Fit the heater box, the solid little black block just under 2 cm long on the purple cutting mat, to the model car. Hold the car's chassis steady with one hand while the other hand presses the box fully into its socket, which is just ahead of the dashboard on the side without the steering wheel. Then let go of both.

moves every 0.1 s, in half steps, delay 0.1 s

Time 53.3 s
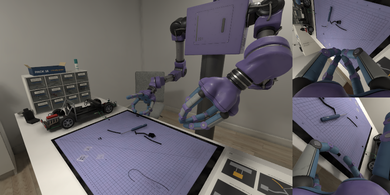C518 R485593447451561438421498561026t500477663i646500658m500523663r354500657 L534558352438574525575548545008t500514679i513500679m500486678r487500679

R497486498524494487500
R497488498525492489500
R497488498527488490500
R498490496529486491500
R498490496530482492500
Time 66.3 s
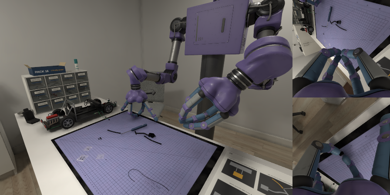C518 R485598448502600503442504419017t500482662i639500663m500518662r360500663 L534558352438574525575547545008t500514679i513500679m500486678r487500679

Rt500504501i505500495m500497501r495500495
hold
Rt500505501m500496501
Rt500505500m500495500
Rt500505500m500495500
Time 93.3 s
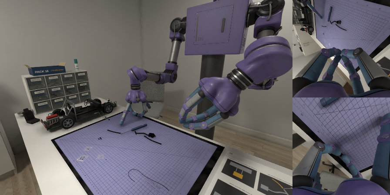C518 R484598447500600500419500558009t500486663i640500663m500514663r361500663 L534558352438574525575548545008t500514679i513500679m500486678r487500679

Ri495500504r505500503
hold
hold
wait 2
R500498500
R500496500499502502500
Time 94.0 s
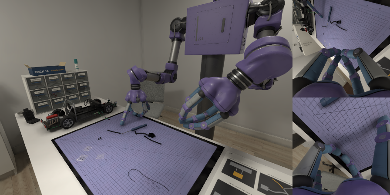C518 R484598447500600500419500558009t500486663i634500667m500514664r368500668 L534558352438574525575548545008t500514679i513500679m500486678r487500679

R500490500495502504500
R502486501492500504500
R500480503487500508500
R500476503482502512500
R502474504478502514500
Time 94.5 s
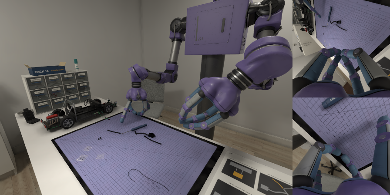C518 R484595447496600494419500559009t500486664i634500667m500514664r368500668 L534558352438574525575547545008t500514679i513500679m500486678r487500679

R502472504476500517500
R502476501473500520500
R503482502472500519500
R503490502474500519500
R502498504474500519500
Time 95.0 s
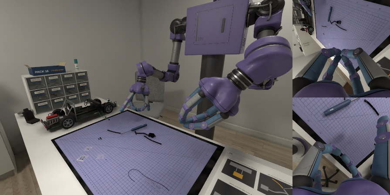C518 R484589447480594472419501559009t500486664i634500667m500514664r368500668 L534558352438574525575548545008t500514679i513500679m500486678r487500679

R503508502476500517500
R502514504476500517500
R500516503476500517500
R502516504478500517500
R502518504478500517500
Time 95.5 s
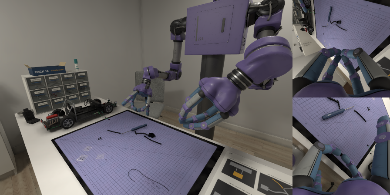C518 R484590447466581452419501559009t500486664i634500667m500514664r368500668 L534558352438574525575548545008t500514679i513500679m500486678r487500679

R502518504477500515500
R502518504477500515500
R503516502478500517500
R503516502480500515500
R502514504484500513500
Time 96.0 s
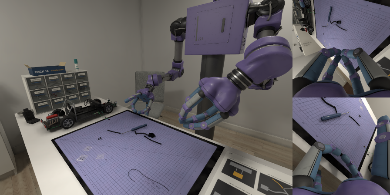C518 R484593447455564438419501559009t500486664i634500667m500514664r368500668 L534558352438574525575548545008t500514679i513500679m500486678r487500679

R501514506489500509500
R502512504491500506500
R500512503495500504500
R500510500
hold
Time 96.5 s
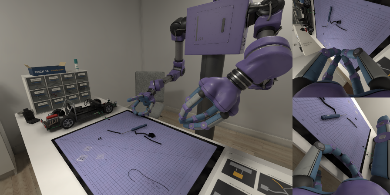C518 R484597448451554431419500559009t500486664i634500667m500514664r368500668 L534558352438574525575548545008t500514679i513500679m500486678r487500679

R500504500
hold
hold
hold
hold
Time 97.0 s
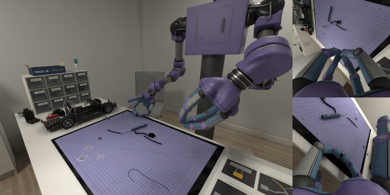C518 R484597448451553431419500559009t500486664i634500667m500514664r368500668 L534558352438574525575548545008t500514679i513500679m500486678r487500679

hold
Rt500501499m499498498
Rt500500501m499500500
Rt500498500m500502500
Rt500495500m500505500
Rt500491499i503500498m500509500r496500498
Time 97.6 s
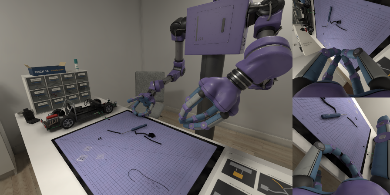C518 R484598448451553431419500559010t500485664i634500667m500514664r368500668 L534558352438574525575548545008t500514679i513500679m500486678r487500679

Ri507500494r491500494
Rt500496500i508500493r490500493
Ri505500496m500502500r492500493
Ri504500497r494500495
Ri505500496
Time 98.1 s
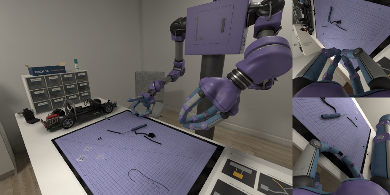C518 R484598448451553431419500559027t500477663i638500664m500523663r358500661 L534558352438574525575547545008t500514679i513500679m500486678r487500679

Ri505500496
Ri505500496
Rt500501499
hold
hold
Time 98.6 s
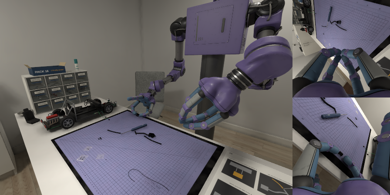C518 R484598448451553431419500559027t500477663i645500659m500523663r354500658 L534558352438574525575547545008t500514679i513500679m500486678r487500679

R500498500
R500496500
R500492500
R501488498503500500500
R500486497507500497500
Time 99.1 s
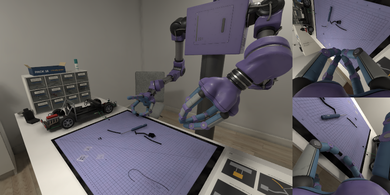C518 R484596448451554432419500559026t500477663i646500658m500523663r354500658 L534558352438574525575547545008t500514679i513500679m500486678r487500679

R498484496509498494500
R498484496515496493500
R498484496519496491500
R498486496523496489500
R497488498525496489500
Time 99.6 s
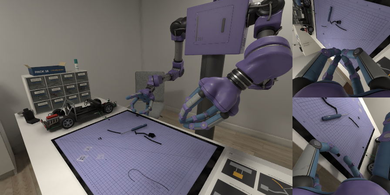C518 R484593447456565438418498557026t500477663i646500658m500523663r354500658 L534558352438574525575547545008t500514679i513500679m500486678r487500679

R497488498527492490500
R498488496529488491500
R498490496530486492500
R498490496529482494500
R497490498529478494500
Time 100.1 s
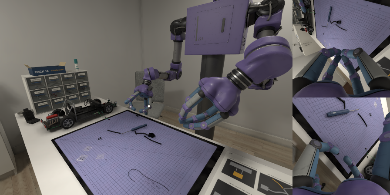C518 R484590447467582453412491547026t500477663i646500658m500523663r354500658 L534558352438574525575547545008t500514679i513500679m500486678r487500679

R497492498528476495500
R498492496528476495500
R498494496527474497500
R497496498524472497500
R497500498521470498500
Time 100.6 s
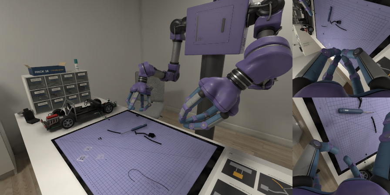C518 R483589447479593469404485522026t500477663i646500658m500523663r354500658 L534558352438574525576547545008t500514679i513500679m500486678r487500679

R498502496518468498500
R500502497518468498500
R498502499518468498500
R498502499516468499500
R500502497516466499500
